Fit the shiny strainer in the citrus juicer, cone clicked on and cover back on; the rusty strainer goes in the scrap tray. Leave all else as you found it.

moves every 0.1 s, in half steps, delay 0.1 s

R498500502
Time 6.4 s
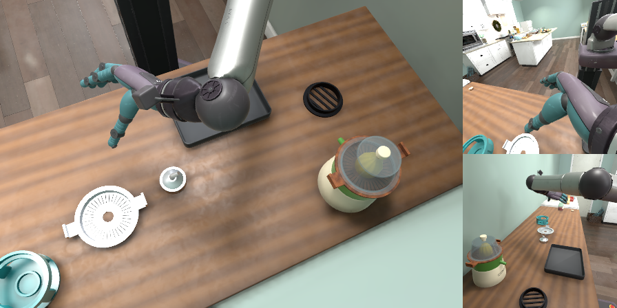C568 R448637325429566475456485589096t515488623i521606624m504606625r487607622l472604602e518606400

hold
Ri501500500r500489501l500498501
Ri502500500m501500500r500458494l502476507
R496498501i502500500m502500500r502437467l506446496
Rm502500500r503450448l507439468
Rl505462455
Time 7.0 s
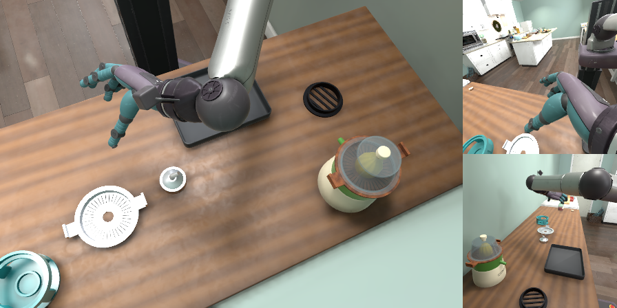C568 R448637325428565475456485589096t515488623i523605624m504606625r487576620l473589608e518606400

Rl501489465
Rl500500486
Rt500501500i500499500m500499500r500501495l500501494
R514500501502494498500t500512501i500485501m500488500
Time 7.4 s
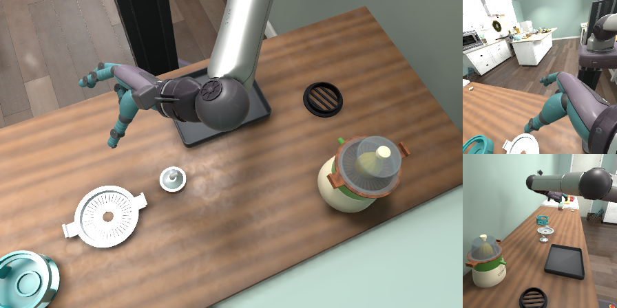C568 R448637325428565475456485589096t515488623i523606624m506606625r490540571l478538563e518606400

R540502503505482497500
R575502502509468496500t500514501i501487500m500488500r500500499
R606502503513454497500t500512500i501489500m500488500
R626502503515448495500t500513500i500488500m500488500
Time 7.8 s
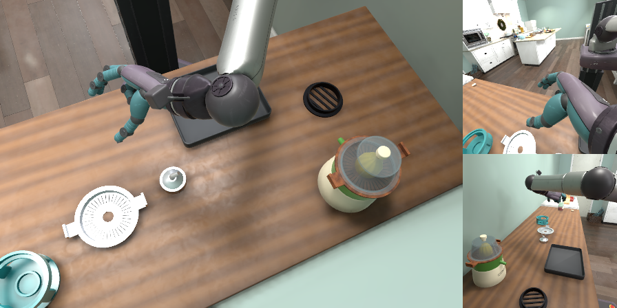C568 R453637325431567472450484585077t515500624i523590625m506594625r490541566l478539560e520605404

R637504502515444495500t500513500i500488500m500488500
R639504502515444495500t500511500i500495500m500488500
R639506500516442493500t500503500i500496500m500495500
R639506500516444493500t500502500m500496500
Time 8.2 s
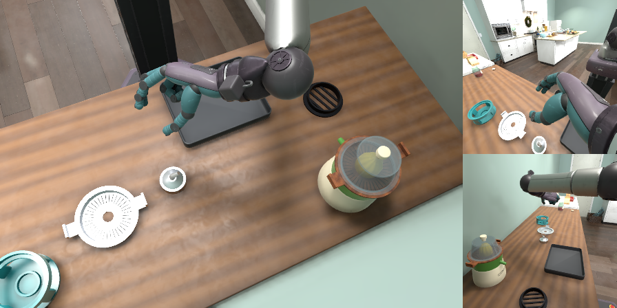C568 R474638325443571459427479566047t515516625i524577625m506579625r490540566l478539560e527603417

R639506500516444493500t500501500i500498500
R639504500515444495500t501511498i499494499m500494498r500500498l500501498
R637506500517442496500t500504499i500497499m500497499r500500499l500500499
R637506500517442496500t500499500i500501500m500501500r500500501
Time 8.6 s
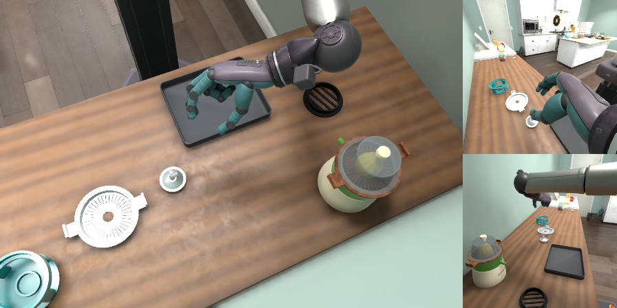C568 R497639324459577451411477539039t515520624i524574625m506574625r490540566l478539559e530600428

R638506498516442493500r500500501l501500501
R638508496516442493500
R638508496516440493500
R638510496518438494500e500488516
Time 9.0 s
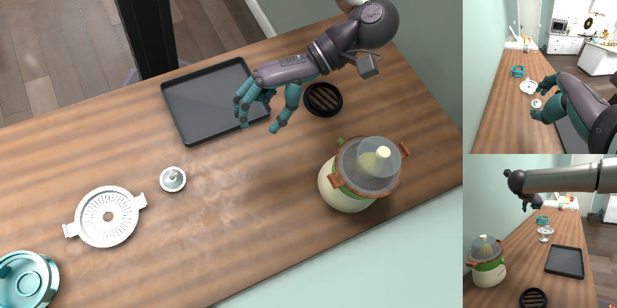C568 R517640323474582448403477512040t515520624i524574625m506574625r490540566l479539559e530597434

R638508496518436494500e499490512
R637512493520434492500e495486503
R637514491520430492500e493482494
R636516489520424492500
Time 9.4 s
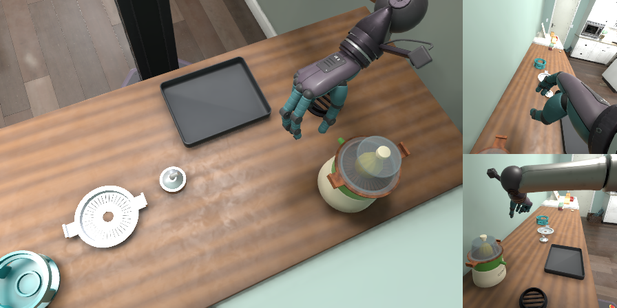C568 R539642322494587451405480478041t515519624i524574625m506575625r490540566l479539560e530595436

R632518488523420491500
R620520486523416491500
R606524484525416491500
R587526485518428492500
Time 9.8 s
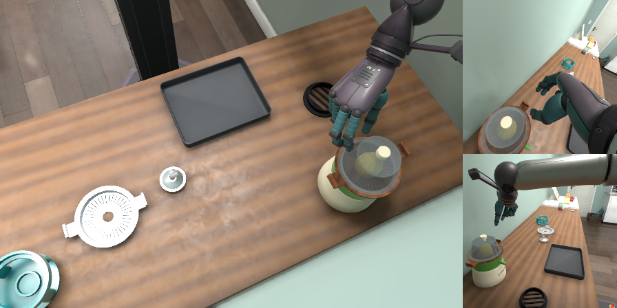C568 R564646321517593466424491435041t515519624i524574625m506575625r490540566l479539560e528591433

R569528485514450493500
R548524488
R528516492503488497500
hold
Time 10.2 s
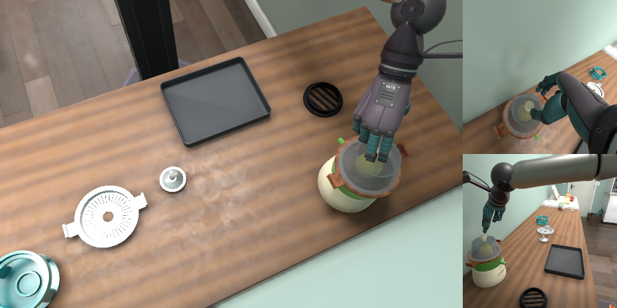C568 R576650319528594481447499415041t515519624i524574625m506575625r490540566l479539560e525588426

hold
R498500502
hold
hold
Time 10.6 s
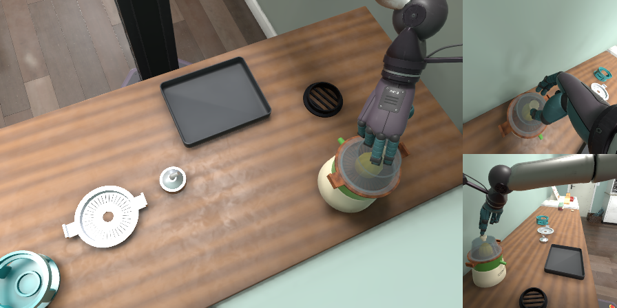C568 R579652318529594483450500413041t515519624i524574625m506575625r490540566l479539560e525589424

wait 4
R496496501
R493496503
hold
R495496503
hold
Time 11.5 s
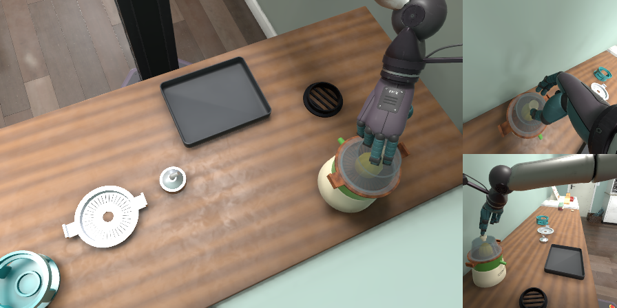C568 R579652318529594483450500413041t515519624i524574625m506575625r490540566l479539560e525589425

hold
R501514504
R505532507t500505500i500496500m500496500
R505548507
R501550504t500505500i500496500m500496500
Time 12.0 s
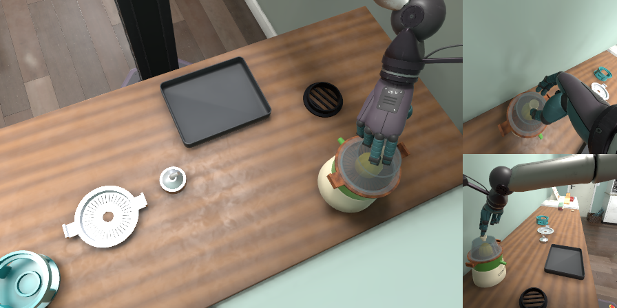C568 R579654319530594483450500413039t515520624i524574625m506574625r490540566l479539560e526590425

R498536502t500504500i500496500m500496500
Rt500503500i500496500m500496500
Rt500503500i500496500m500496500
Rt500503500i500496500m500496500
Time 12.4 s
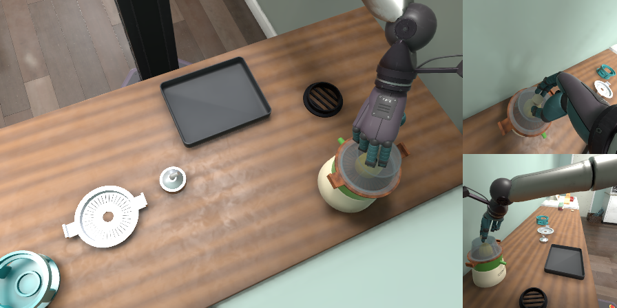C568 R580660319529594483450500413029t515525624i524569625m506569625r490540566l479539560e527593425

Rt500504500i500496500m500496500
Rt499499500i500496500m500496500
Ri500501500m500496501
Ri500501500
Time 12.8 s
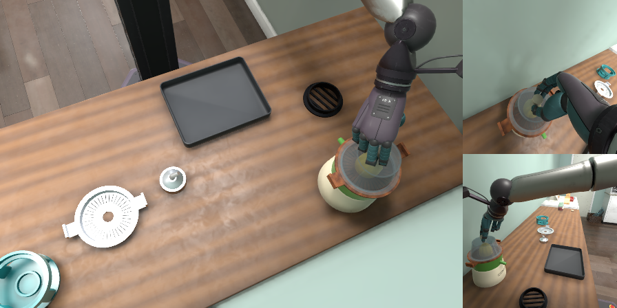C568 R580660319529594483450500413022t515528624i524564626m506564625r490540566l479539560e527593425

Rt500503499i500498499m500501500
Rt501509498i500495499m500499499r500500498l500500499
Rt501513497i499493498m500497498r500500497l500500497
Rt501513497m500495498
Ri499494498r500500497l501500497
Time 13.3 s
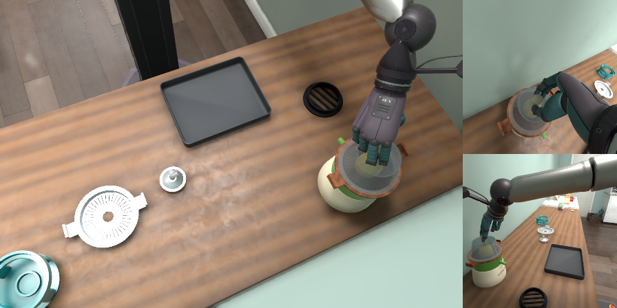C568 R580660319529594483450500413020t515528624i524563625m506563624r490540565l479539559e527593425

Rr500500497
Rl501501498
Rr500500497l500500498
R496498501
R498484502r500500497l500500498
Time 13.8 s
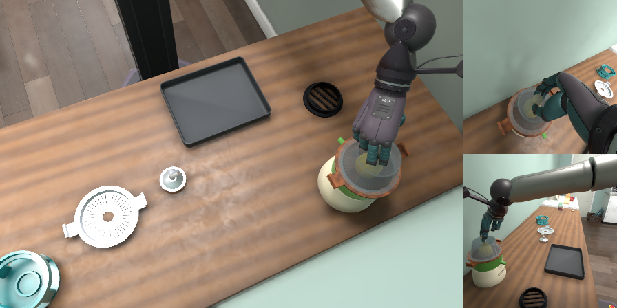C568 R580660319530594483450500413019t515529624i524563625m506563624r491540561l479540554e527593425

R496466501
R496432501t501507498i499495499m500497499r499501498l500501498
R486408499
R456406494500506500500t501508498l500501499
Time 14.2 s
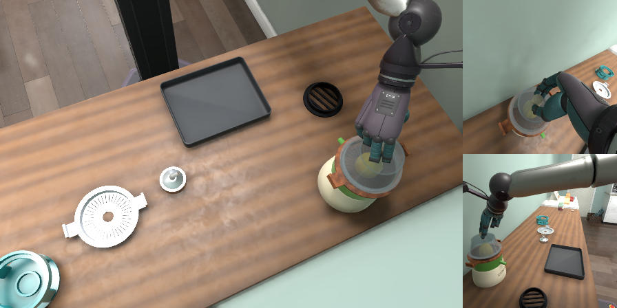C568 R580657319529594483450500413019t515529624i524563625m506562624r490540558l479540552e526591425

R419422486500512500500t501510498r500501499l500501499
R387450481500516500500t501511497i499494498m499496499
R368472477500518500500t501512497r500502499
R360488477500520500500i499493498m500495499
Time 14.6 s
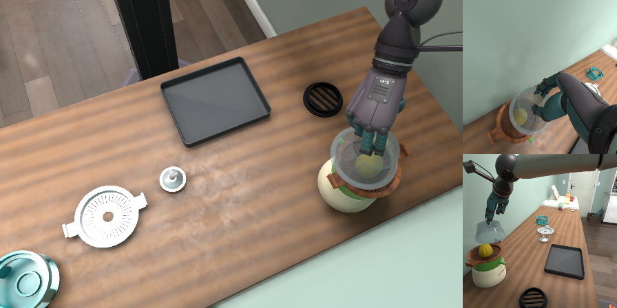C568 R568644317529594481445500416019t515529624i524563625m506562624r490542556l478541551e523582427

R358502477500522500500
R362522478500524500500
R369544479500524500500e499500496
R387572481500520500500
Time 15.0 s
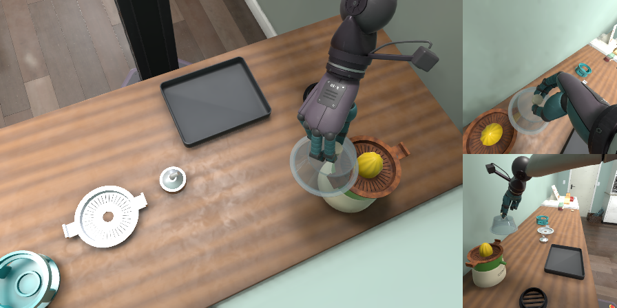C568 R547645313526594478436500423019t515529624i524563625m507562625r490543556l478542551e519575428

R409598484
R439620491
R462632496
R480638500
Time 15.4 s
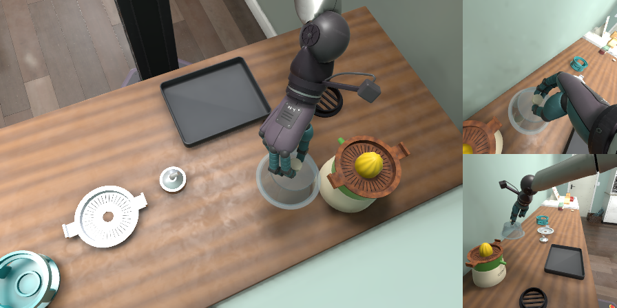C568 R534660310525594477431501428019t515529624i524563625m507562625r490543556l478542551e521579426

R489638502
R494624501
R496600501
R496564501500500500500
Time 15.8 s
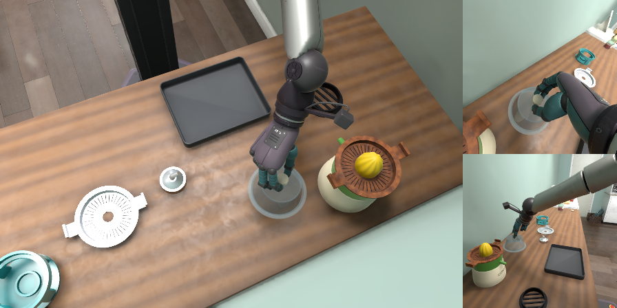C568 R532681310525594477431500428019t515529624i524563625m507562625r490543556l478542551e525590422

hold
hold
R498502502
R498500502
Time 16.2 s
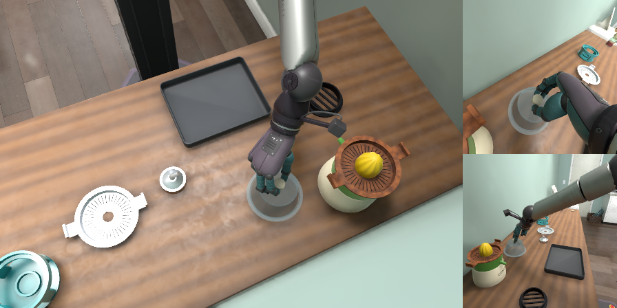C568 R532687310525594477431500428019t515529624i524563625m507562625r490543556l478542551e526595420

hold
R498500502
R498512502
R500524500502500502500
R500534500
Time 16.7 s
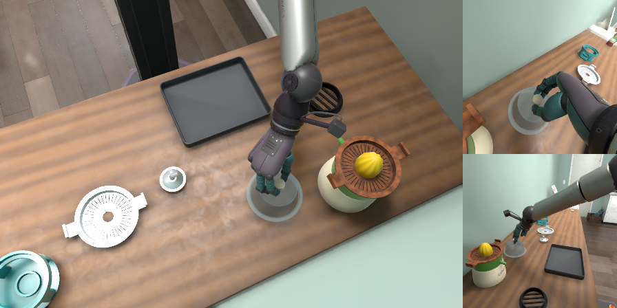C568 R532688310524594477431500428019t515529624i524563625m507562625r490543556l478542551e526596420

R500536500501500504500t501509498i499495499m500497499
R500526500t500503500i500498500m500499500
Rt500499500i500501500m500501500
Rt500497500i500503500m500503500
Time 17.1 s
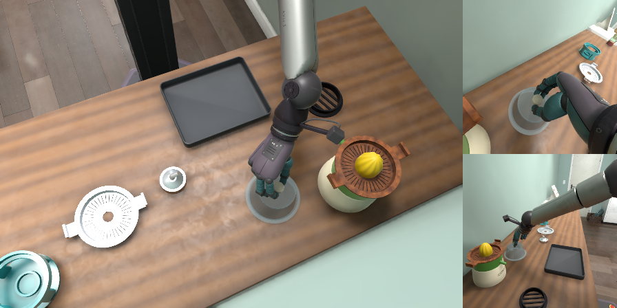C568 R532693310523595477430499428020t515528624i524563625m507563625r490543556l478542551e527600419

Rt500495500i500505500m500505500
Rt500490500i500511500m500512500r500500503l500500503
Rt500494500i500508500m500514500r500499504l500499503
Rm500513501r500498507l501498506
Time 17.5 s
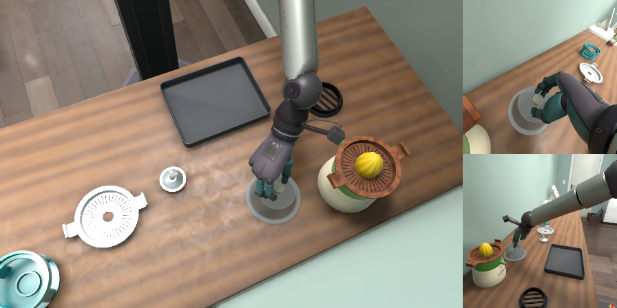C568 R533693310522595477431499428035t515521624i524572625m507570624r490543558l478541552e527601419

Rm499509501l500499504
Rm499505501r500500503l500500503
Rr500500502l500500502
R496500501m500501501r500500502
hold
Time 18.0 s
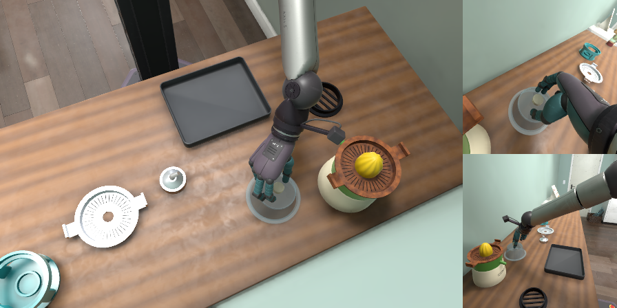C568 R533693310522595477431499428042t515519624i524574625m506579625r490541564l478540558e527601419

R496496501m500500501r500499501l500500501
R500474502m500499501r500499501
R505448503t500493500i499507500m500506501
R529418506500496498500t500488500i499512500m500510500l501499501
R553404512498492500500m500508500
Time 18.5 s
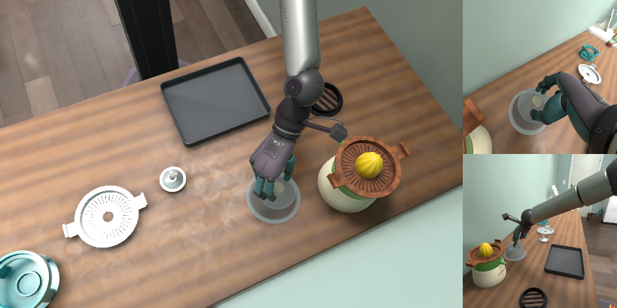C568 R533691310522595477431499428044t515518624i524575625m506579626r490540566l478540559e527599420

R582406516498486500500i500506500
R602416521498484500500
R614426523498482500500
R619430526496482499500
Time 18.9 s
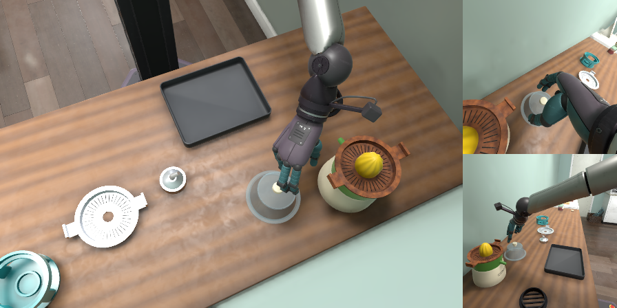C568 R546675312524595478436499424064t515508624i523586626m506587626r490540566l479539560e526592424

R621430527496480501500
R621432527496480501500
R622436525496480501500
R614448523496480499500
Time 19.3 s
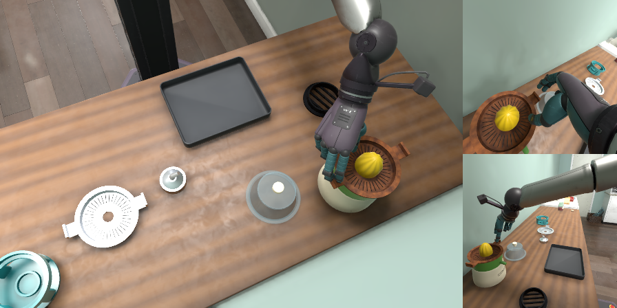C568 R565665316526594479444497417064t515507624i523586626m506587626r490540566l479539560e527591427

R586480517
R555512512
R525526508
R511522505
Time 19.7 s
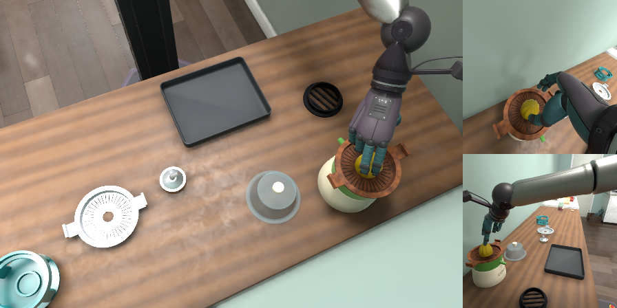C568 R579662319527594479450495414064t515507624i523586626m506587626r490540566l479539560e528594427

hold
hold
hold
hold
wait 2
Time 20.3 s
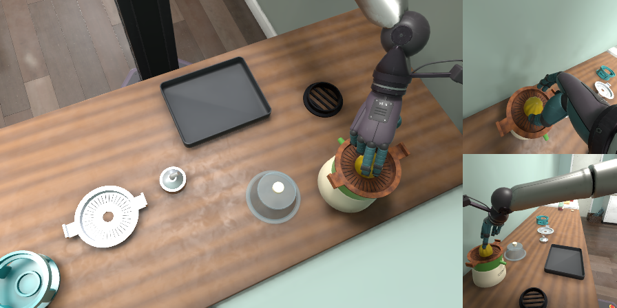C568 R580665319527594479450496413064t515507624i523586626m506587626r490540566l479539560e528596426

hold
R496514499
R496532499
R494550499
R494558499t500506500i500496500m500495500
R496554499
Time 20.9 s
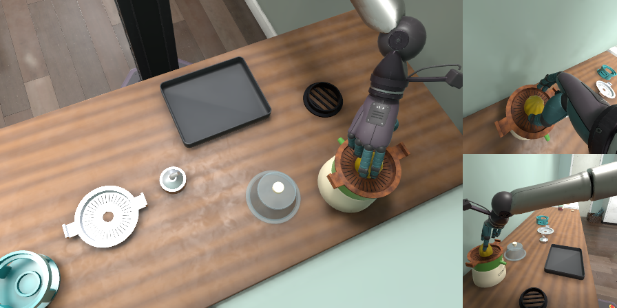C568 R580668319527594479450496413064t515507624i523586626m506587626r490540566l479539560e529599426

R496546499t500506500i500496500m500495499
R496530501t500505500i500495500m500494500
Rt500499500i500495500m500495500
Ri500495500m500495500
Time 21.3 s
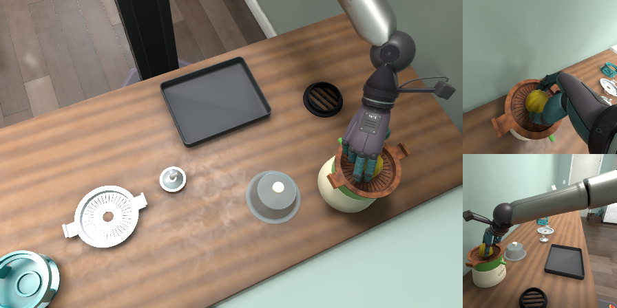C568 R580676319527594479450496413055t515512624i523582626m506581625r490540566l479539560e530603425

Rt500499500i500495500m500494500
Ri500495500
R498498502i500498500m500499500
Rt501515499i500494499m500495498r500501499l500500499
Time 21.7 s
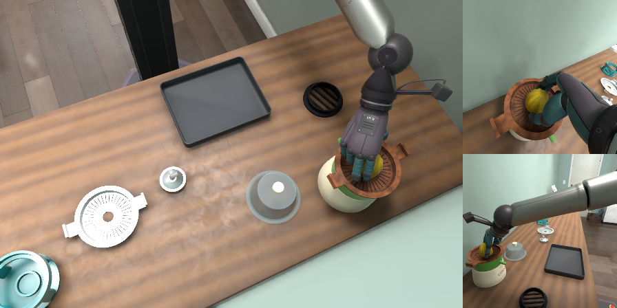C568 R580677318527594479450496413050t515510624i524575626m506574626r490540566l479539560e530603425

Rt502530495i499488497m500488496r500500497l500500497
Rt503539490i498482496m499483494l501500497
Rm499483494r500500497
Rt504538489i498480495m499480493r500500497l501501497
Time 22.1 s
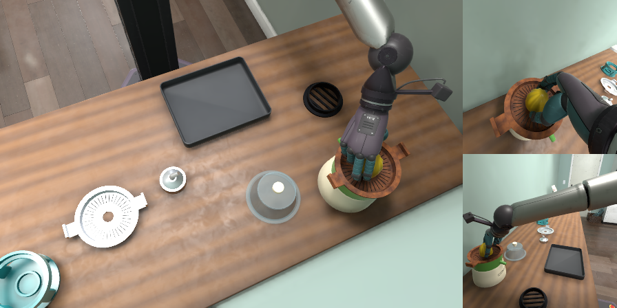C568 R580677319527594480450496413046t514514624i524575625m506574625r490540563l479539557e530603425

R498498500500500500500m500480493r500500497
Rr500500497l500500498
Rr500500497l500500498
hold
hold
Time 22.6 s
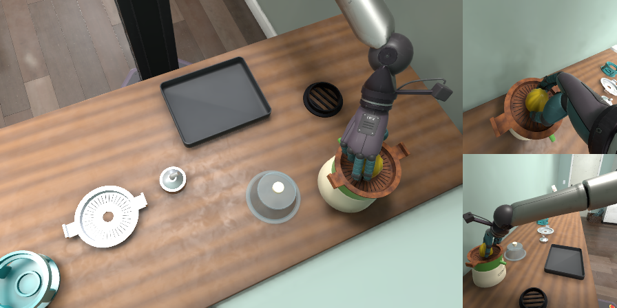C568 R580677319527594480450496413045t514514624i524574625m506574625r490540559l479540553e530603425

R498488500r500501498l500501498
R498478500
R498460500
R495440503i497480495r499501499l500501499
R487426512
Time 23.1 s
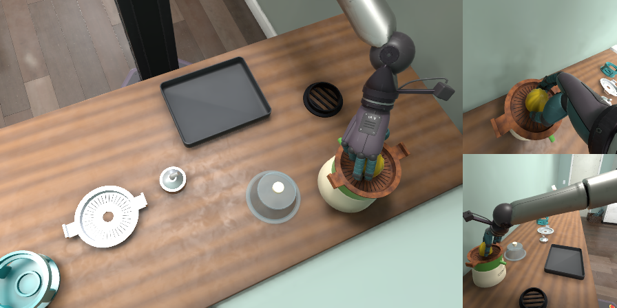C568 R580676318527594480450496413045t514514624i524574625m506574625r491541557l479541551e530602425

R474420525
R450446548m500481494r500502500e496436565
R427486572
R411522589
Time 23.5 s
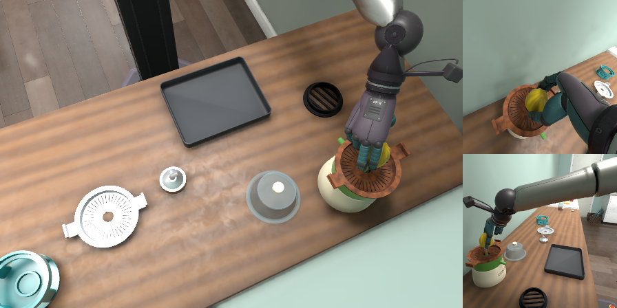C568 R577664321528594479450496413045t516514624i523574625m506573625r490542556l478541551e528593430

R406542594
R408560592
R414576585
R427596572
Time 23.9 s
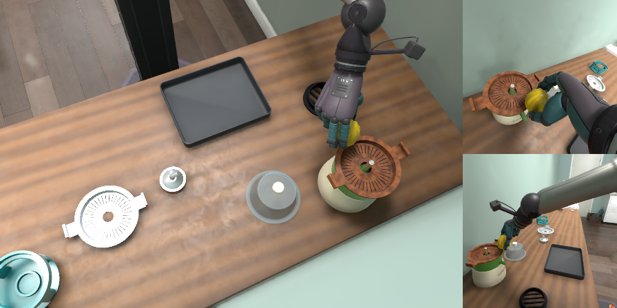C568 R566668333528594479450496413045t516514624i523574625m506573625r490543556l478541551e528586445

R440612558
R458626540
R472632523
R485620513
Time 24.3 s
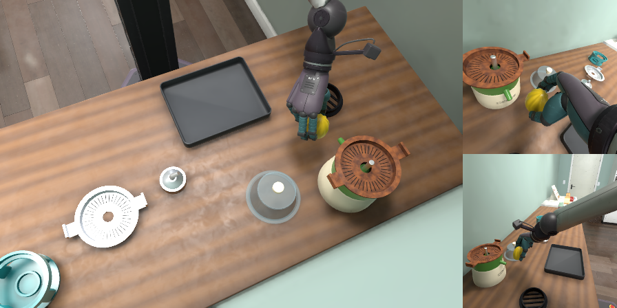C568 R554685345528594479450496413045t516514624i523574625m506573625r490543556l478541551e530591452

R491598504
R495562503
Rt502538489r500500499
hold
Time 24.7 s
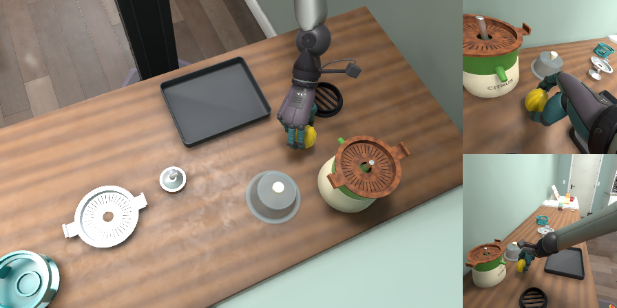C568 R553702346527594480450496413045t516514624i523574625m506573625r490543556l478541551e533603451

hold
hold
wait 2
R498508502
R498520502
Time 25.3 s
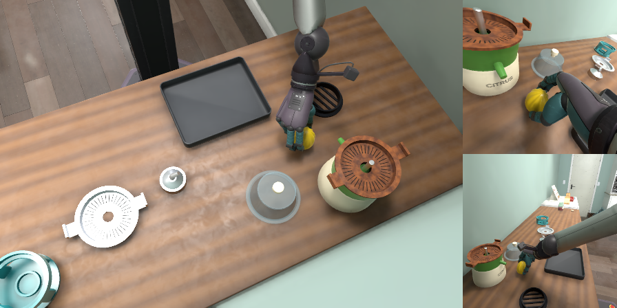C568 R553704346527594480450496413045t515514624i523574625m506573625r490543556l478541551e534604451

R498530502
R498532500t501530493i499485496m500486495
R496524501t500510499i500495499m500495499
R498510502t500499500i500501500m500501500
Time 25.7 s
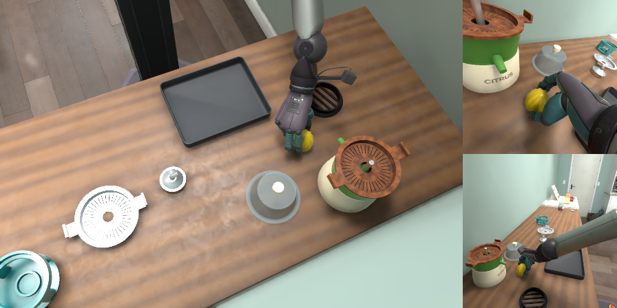C568 R553708346527594480450496413046t515514624i524574625m506573625r490543556l478541551e534607450

R498502502t500497500i499503500m500503500
R498498502t500496500i499505500m500505500
R498496500t500488499i500517499m500518499r500498504l500500503
R498492500t500490500i500514500m500519499r500499504l500499503
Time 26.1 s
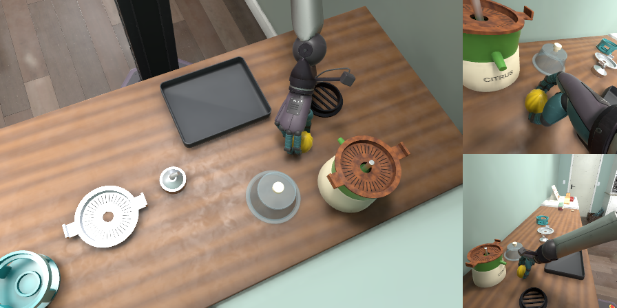C568 R553709346527594480450496413054t515509624i523579625m506578625r490543556l478541551e534608450

R498488502t500495500i500508500m500511500r500498507l501498506
R498486502t500501500i500501500m500501500l500499503
Rr500500504
Rm500498500r500500502l500500502
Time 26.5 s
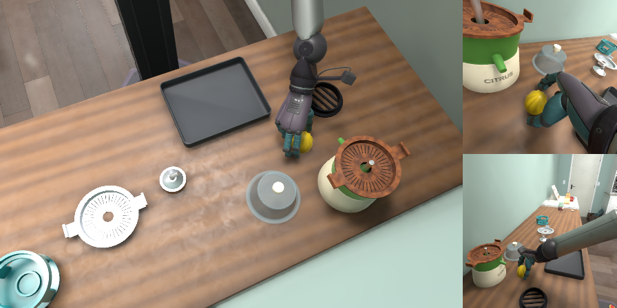C568 R553708346527594480450496413074t515502624i523590625m506592625r490540563l478540556e534607450

Rr500500502
hold
Rr500500501l500500502
Rr500500501
R496494501
R496472501l501499501
R498442500
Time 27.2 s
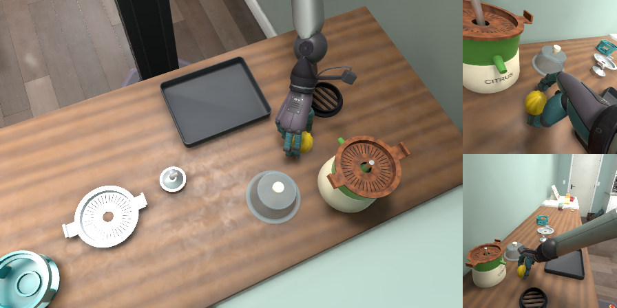C568 R553707346527594480450496413073t515503624i523590625m506591625r490540566l478540559e534607450

R500406498
R506382493
R518368482
R532370468
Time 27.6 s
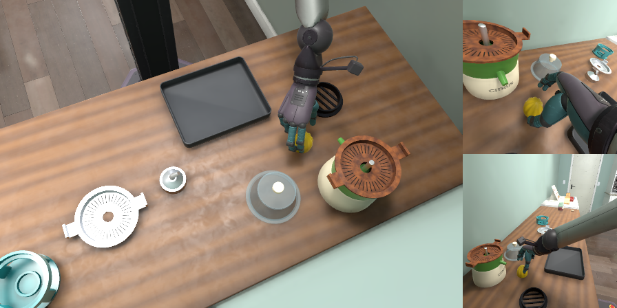C568 R553696346528594479450496413073t515503624i523590625m506591625r490540566l479539560e532598451

R550380450502500500500
R566396435502500502500
R579414419502500502500
R589428413502500502500
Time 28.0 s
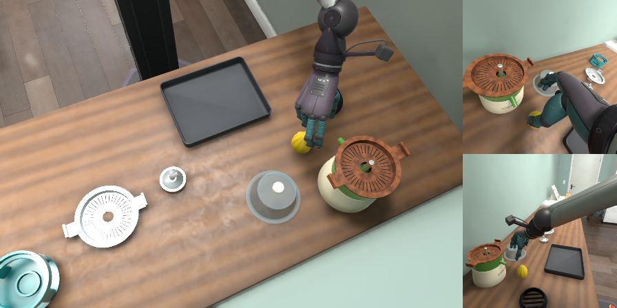C568 R560677339527594480450496413073t515503624i523590625m506591625r490540566l479539560e529588448

R592440408
R592450410502500500500
R574474426502500500500
R552496448
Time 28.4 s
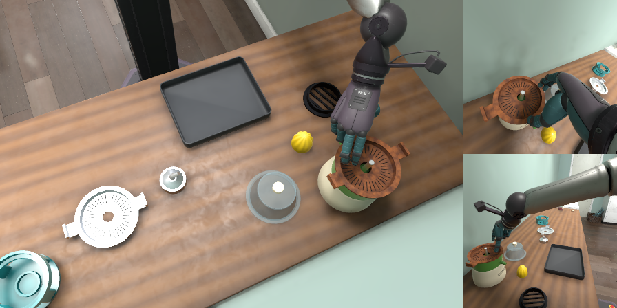C568 R574667325526595481450496413073t515503624i523590625m506591625r490540566l479539560e529593433

R529508472
R515506487
hold
hold
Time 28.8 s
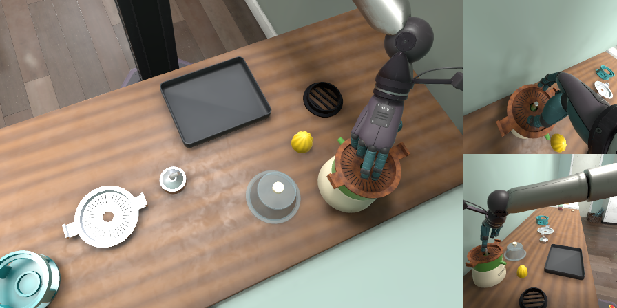C568 R581667318525595482450497413073t515503624i523590625m506591625r490540566l479539560e529600423

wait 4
R496498501
hold
hold
R496514501
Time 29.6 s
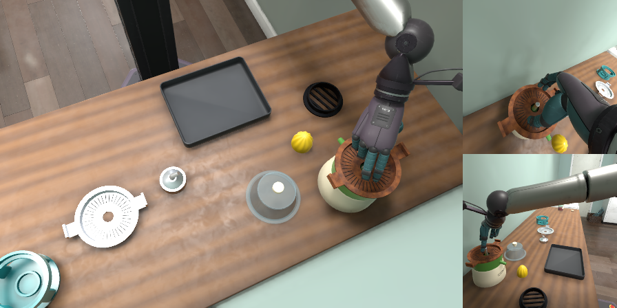C568 R582668318525595482450497413073t515503624i523590625m506591625r490540566l479539560e528600423

R496530501
R496546501
R496548501
R498544502
